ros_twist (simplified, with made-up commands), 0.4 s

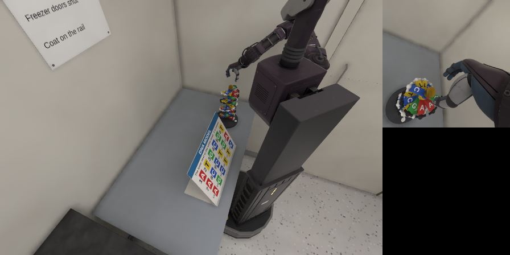R 422 -44 1129, 0 0 -100, 97 22 0, 51, tips 12 8 104, 20 71 105, 5 71 105, -8 34 55, -18 33 50. Base. Camera -348 507 1752, 62 -22 -76, -38 -92 -5

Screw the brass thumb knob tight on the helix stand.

twist: {linear: {x: 0.001, y: 0.001, z: 0.070}, angular: {x: 0.00, y: 0.00, z: 0.33}}
gripper: {position: 0.051}
thumb: {thumb_x: 0.000, thumb_y: 0.000, thumb_z: 0.000}
index: {index_x: 0.000, index_y: 0.000, index_z: 0.000}
middle: {middle_x: 0.000, middle_y: 0.000, middle_z: 0.000}
ring: {ring_x: 0.000, ring_y: 0.000, ring_z: 0.000}
little: {little_x: 0.000, little_y: 0.000, little_z: 0.000}
cmd_vel: {linear: {x: 0.000, y: 0.000}, angular: {z: 0.000}}
